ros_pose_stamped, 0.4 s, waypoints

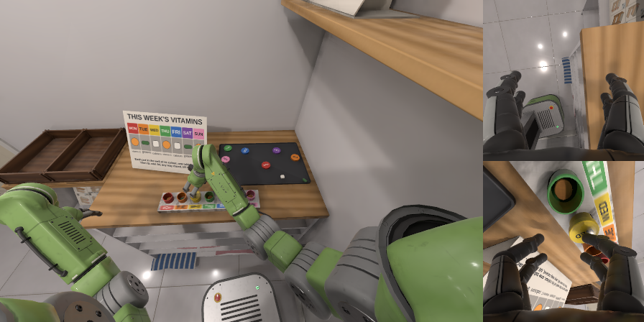R 527 112 71, 20 31 -93, -78 63 4, 57, tips 18 -37 147, 18 36 143, -18 36 146, -18 -37 146. L 380 503 114, 8 27 -96, 96 -29 0, 126, tips 18 74 147, 18 -74 147, -18 -74 147, -18 74 147. Base. Camera 103 -14 696, 64 -12 -76, -19 -98 0
right_pose: {position: {x: 0.5272, y: 0.1115, z: 0.0709}, orientation: {x: -0.421, y: 0.888, z: 0.097, w: 0.161}}
right_gripper: {position: 0.0572}
right_thumb: {thumb_x: 0.0181, thumb_y: -0.0372, thumb_z: 0.1467}
right_index: {index_x: 0.0184, index_y: 0.0360, index_z: 0.1435}
right_middle: {middle_x: -0.0184, middle_y: 0.0364, middle_z: 0.1464}
right_ring: {ring_x: -0.0184, ring_y: -0.0365, ring_z: 0.1464}
left_pose: {position: {x: 0.3801, y: 0.5027, z: 0.1140}, orientation: {x: -0.794, y: -0.591, z: -0.114, w: 0.083}}
left_gripper: {position: 0.1261}
left_thumb: {thumb_x: 0.0184, thumb_y: 0.0740, thumb_z: 0.1466}
left_index: {index_x: 0.0184, index_y: -0.0741, index_z: 0.1465}
left_middle: {middle_x: -0.0184, middle_y: -0.0741, middle_z: 0.1465}
left_ring: {ring_x: -0.0184, ring_y: 0.0741, ring_z: 0.1465}
base: {forward: 0.0000, left: 0.0000, turn_left: 0.000}

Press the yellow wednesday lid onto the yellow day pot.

right_pose: {position: {x: 0.5138, y: 0.1219, z: 0.0798}, orientation: {x: -0.418, y: 0.890, z: 0.078, w: 0.167}}
right_gripper: {position: 0.0595}
right_thumb: {thumb_x: 0.0181, thumb_y: -0.0375, thumb_z: 0.1467}
right_index: {index_x: 0.0184, index_y: 0.0385, index_z: 0.1510}
right_middle: {middle_x: -0.0184, middle_y: 0.0362, middle_z: 0.1465}
right_ring: {ring_x: -0.0184, ring_y: -0.0362, ring_z: 0.1466}
left_pose: {position: {x: 0.3843, y: 0.5034, z: 0.1124}, orientation: {x: -0.797, y: -0.588, z: -0.114, w: 0.082}}
base: {forward: -0.0001, left: 0.0000, turn_left: 0.000}
